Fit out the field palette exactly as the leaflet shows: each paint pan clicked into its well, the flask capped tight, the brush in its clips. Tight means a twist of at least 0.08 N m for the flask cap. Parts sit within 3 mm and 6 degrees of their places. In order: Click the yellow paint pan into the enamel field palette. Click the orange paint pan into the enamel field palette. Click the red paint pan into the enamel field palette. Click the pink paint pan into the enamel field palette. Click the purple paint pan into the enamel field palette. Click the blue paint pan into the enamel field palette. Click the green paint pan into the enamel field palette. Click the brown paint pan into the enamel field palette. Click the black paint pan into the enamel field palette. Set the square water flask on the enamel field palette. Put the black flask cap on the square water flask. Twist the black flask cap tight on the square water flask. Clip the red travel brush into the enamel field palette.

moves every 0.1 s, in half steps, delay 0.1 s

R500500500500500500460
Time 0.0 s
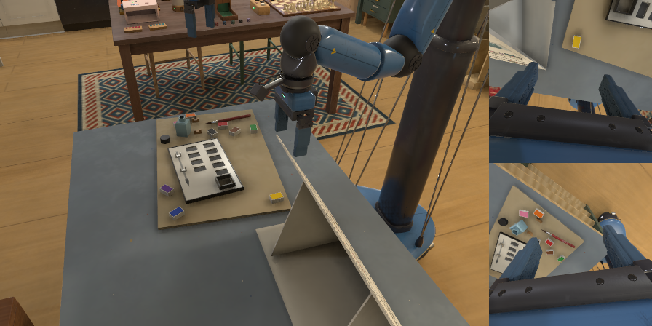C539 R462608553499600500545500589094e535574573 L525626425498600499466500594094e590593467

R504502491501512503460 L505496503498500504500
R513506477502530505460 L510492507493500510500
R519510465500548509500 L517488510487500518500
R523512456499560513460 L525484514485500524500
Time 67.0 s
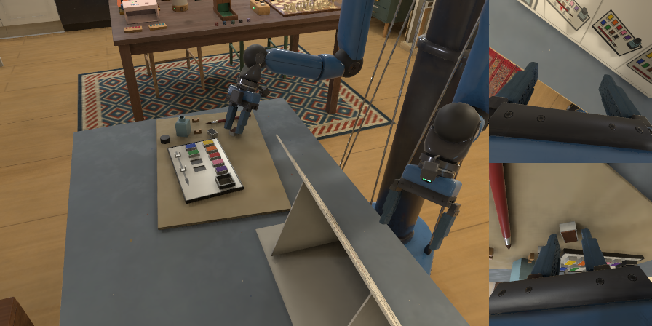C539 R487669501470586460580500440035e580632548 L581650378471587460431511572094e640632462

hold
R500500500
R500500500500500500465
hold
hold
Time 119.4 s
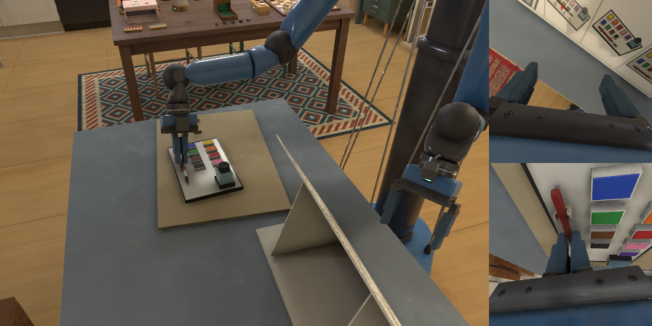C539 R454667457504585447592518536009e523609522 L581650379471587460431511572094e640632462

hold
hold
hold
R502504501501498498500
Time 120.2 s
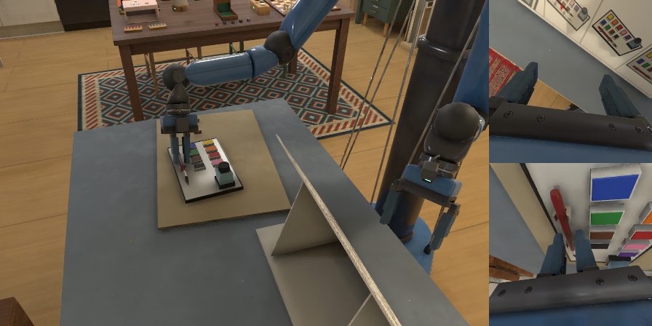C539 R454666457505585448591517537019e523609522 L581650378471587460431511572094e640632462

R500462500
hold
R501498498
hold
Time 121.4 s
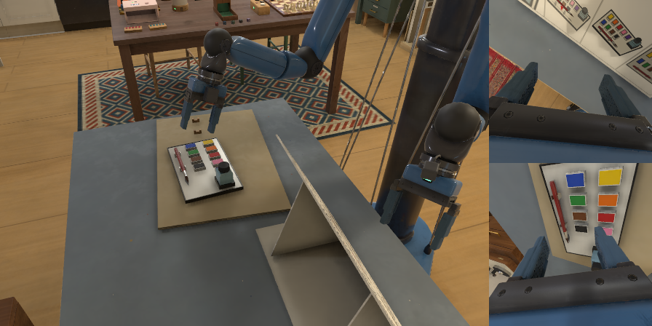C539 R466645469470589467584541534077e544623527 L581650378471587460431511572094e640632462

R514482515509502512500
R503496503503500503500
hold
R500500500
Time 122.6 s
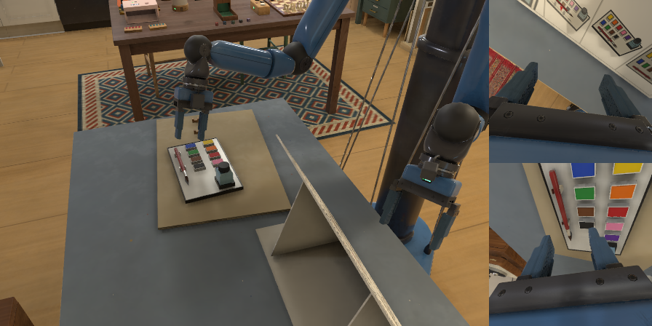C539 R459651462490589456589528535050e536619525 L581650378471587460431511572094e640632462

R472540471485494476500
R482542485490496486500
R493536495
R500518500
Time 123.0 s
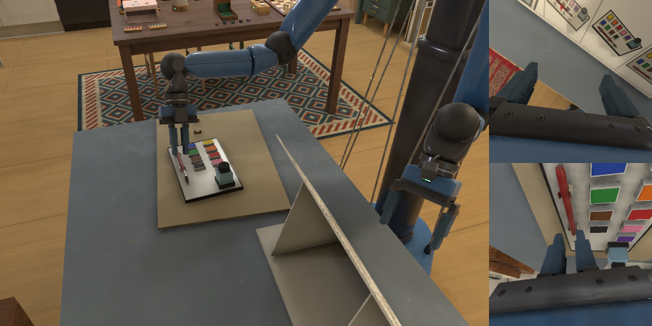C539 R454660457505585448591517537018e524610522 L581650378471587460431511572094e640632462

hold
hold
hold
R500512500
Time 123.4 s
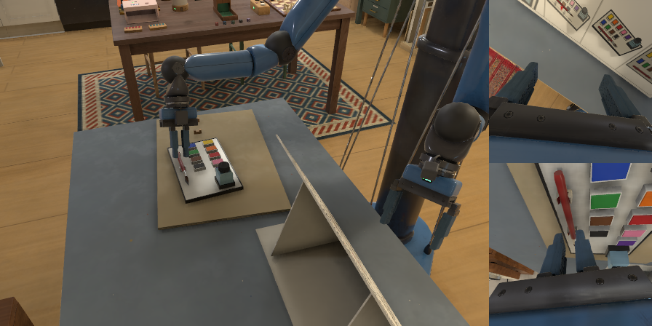C539 R454661457505585448591517537018e523610522 L581650379471587460431511572094e640632462

R501522498
R501524498
R500520500
R502510501
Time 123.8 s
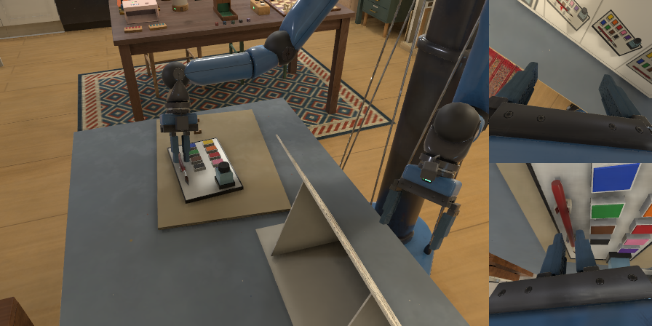C539 R454665457505585448591517537018e523609521 L581650378471587460431511572094e640632462

hold
R500500500
hold
R500500500500500500481
hold
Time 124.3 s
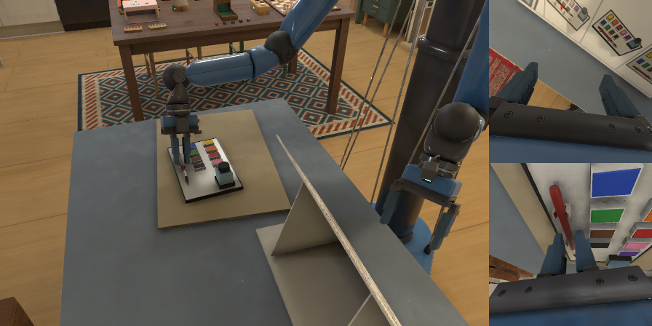C539 R454667457505585448591517537018e523609521 L581650378471587460431511572094e640632462

hold
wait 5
R502498501
R501496498
hold
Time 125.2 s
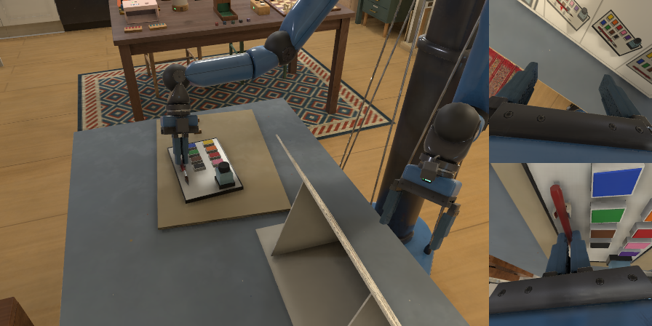C539 R454667457504585448591518537009e523609521 L581650378471587460431511572094e640632462

R503496497
R503502499
hold
R500504500
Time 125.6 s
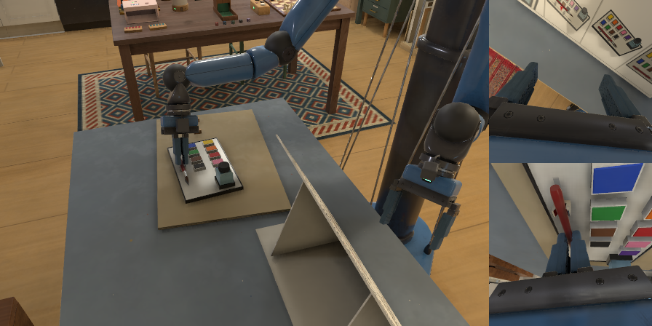C539 R454667456504585448591518537009e523609521 L581650378471587460431511572094e640632462

hold
hold
hold
R502502501500500500510
hold
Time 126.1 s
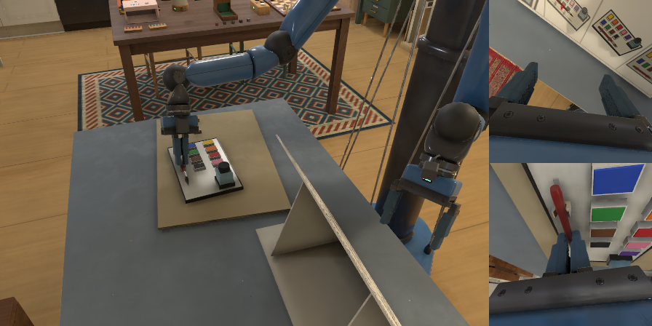C539 R454667456505585448591518537009e523609521 L581650379471587460431511572094e640632462

hold
hold
hold
hold
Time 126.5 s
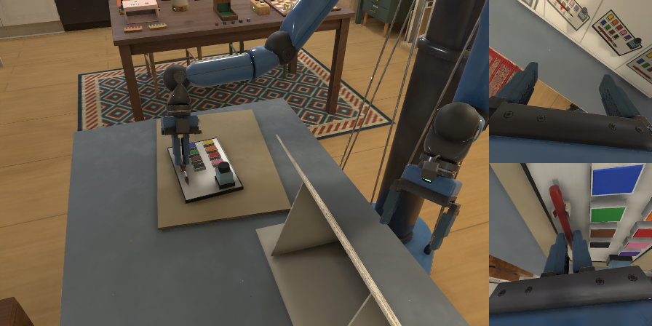C539 R454667456504585448591518537018e524609521 L581650378471587460431511572094e640632462

R500494500
R500470500
R500448500
R500462500
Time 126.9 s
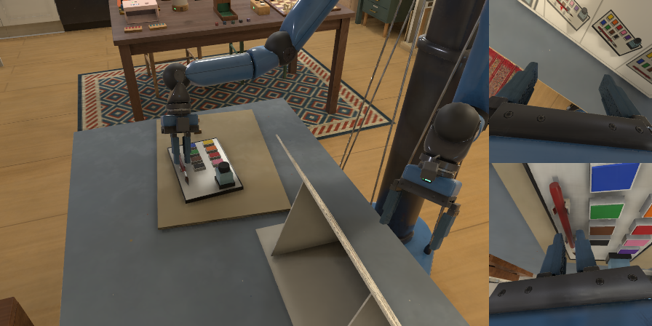C539 R454664456505585448591518537019e524610521 L581650378471587460431511572094e640632462

hold
R500498500
hold
R501496503501500503540
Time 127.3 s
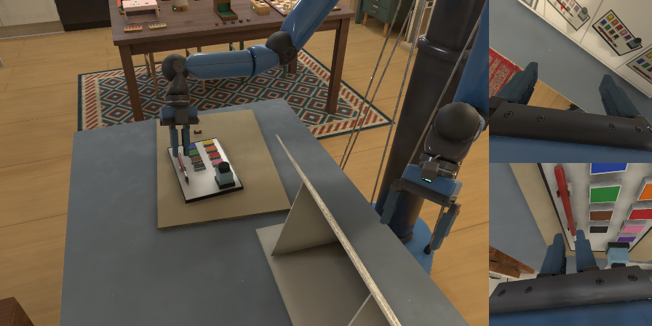C539 R454660456504585448591518537019e524610521 L581650378471587460431511572094e640632462

R516482514508504513540
R532464528515506524540
R543452541518508532540
R547444547523510538540
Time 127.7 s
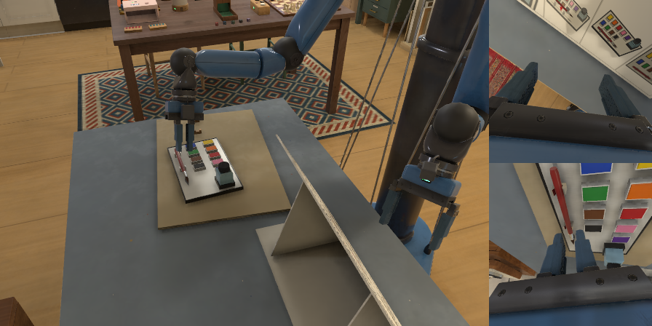C539 R458656459495588453590524536022e531616523 L581650378471587460431511572094e640632462

R547444547523510538540
R541448540520510533540
R530462530515508524528
R514482515
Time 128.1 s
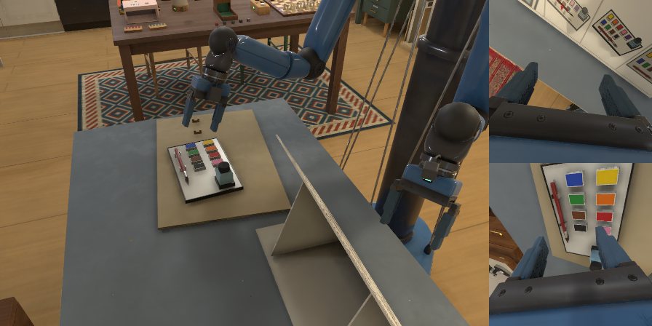C539 R468643469467589469583543535080e548624527 L581650379471587460431511572094e640632462

R502496505503500503500
hold
R501500498500500500500
hold
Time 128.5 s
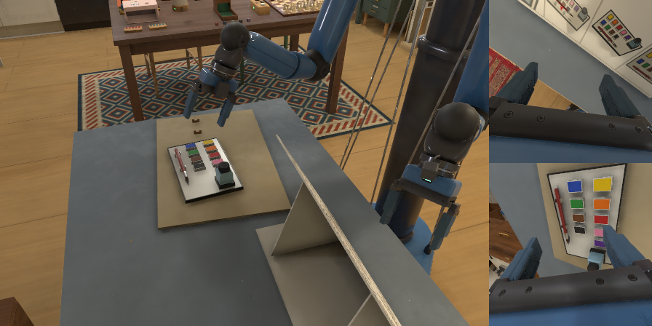C539 R469641471462588473582546535094e550626528 L581650378471587460431511572094e640632462

hold
hold
hold
hold
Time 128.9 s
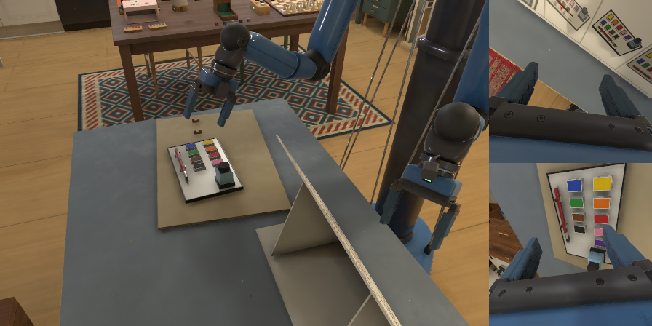C539 R470641471462588473582546535094e550626528 L581650378471587460431511572094e640632462

hold
hold
hold
hold
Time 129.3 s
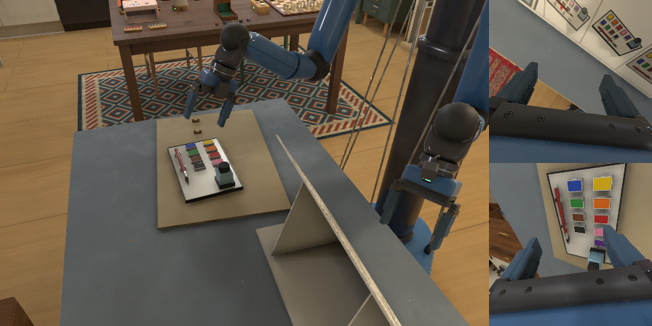C539 R470641471462588473582546535094e550626528 L581650378471587460431511572094e640632462

hold
hold
hold
hold
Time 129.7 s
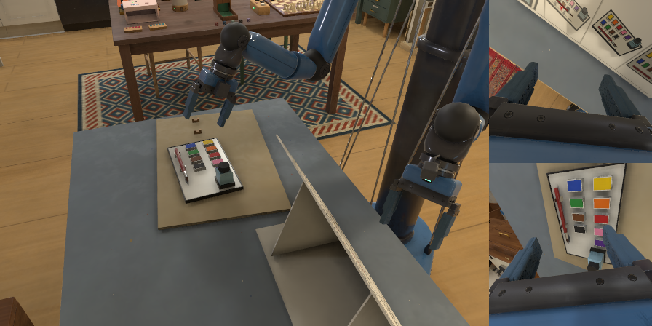C539 R470641471462588473582546535094e550626528 L581650378471587460431511572094e640632462

done
